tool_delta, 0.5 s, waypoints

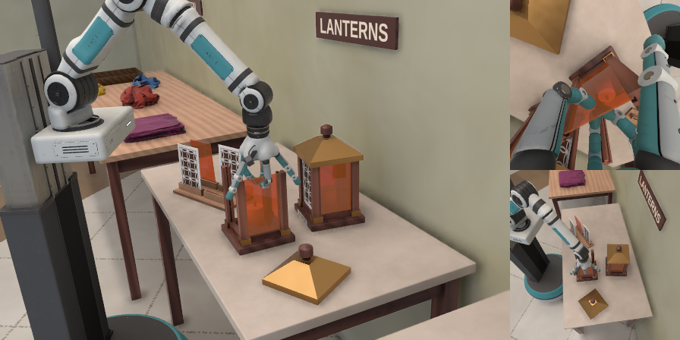R -22 540 1294, -2 100 9, -36 -9 93, 9, tips 0 -13 133, 102 -33 139, 8 10 133, -7 10 132, -97 -31 142. Base. Camera 730, -3 36 93, 100 7 0

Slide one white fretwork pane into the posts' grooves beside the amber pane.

R500500496501501499513t500494500i511496490m503506500r496506500l483495487 B500500500
